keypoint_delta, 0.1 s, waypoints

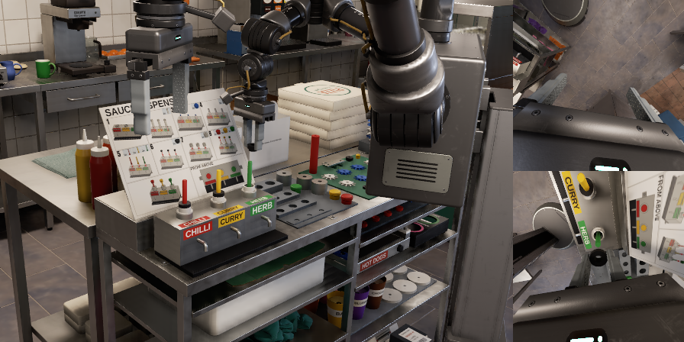R 7 495 1563, 0 100 0, -69 0 72, 30. L -123 223 825, 0 100 0, -30 0 -95, 110. Base. Camera 746, 1 34 94, 100 -3 0

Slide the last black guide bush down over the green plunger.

R497522496496501504503501498 L499501500 B500500499
